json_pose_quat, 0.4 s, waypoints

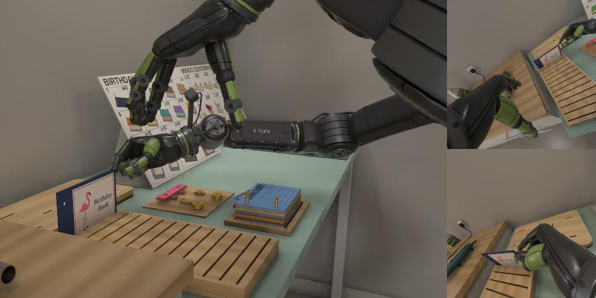R 697 -16 81, 13 93 -34, 99 -14 0, 1, tips 15 35 124, 16 59 126, 7 43 74, -10 41 66, -21 39 59. L 457 240 240, 0 0 -100, -100 0 0, 96, tips 15 12 123, 21 -106 124, 4 -106 125, -13 -107 122, -28 -104 102. Base. Camera 261 763 331, 27 -93 -23, -96 -29 2
{"right": {"position": [0.697, -0.016, 0.081], "rotation": [0.376, -0.620, -0.536, -0.433], "gripper": 0.001, "thumb": [0.015, 0.035, 0.124], "index": [0.016, 0.059, 0.126], "middle": [0.007, 0.043, 0.074], "ring": [-0.010, 0.041, 0.066], "little": [-0.021, 0.039, 0.059]}, "left": {"position": [0.457, 0.240, 0.240], "rotation": [0.001, 0.707, -0.707, -0.001], "gripper": 0.096, "thumb": [0.015, 0.012, 0.123], "index": [0.021, -0.106, 0.124], "middle": [0.004, -0.106, 0.125], "ring": [-0.013, -0.107, 0.122], "little": [-0.028, -0.104, 0.102]}, "base": [0.000, 0.000, 0.000]}

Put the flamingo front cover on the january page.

{"right": {"position": [0.699, -0.006, 0.080], "rotation": [0.377, -0.619, -0.535, -0.434], "thumb": [0.015, 0.036, 0.124], "index": [0.016, 0.058, 0.126], "middle": [0.006, 0.043, 0.074]}}
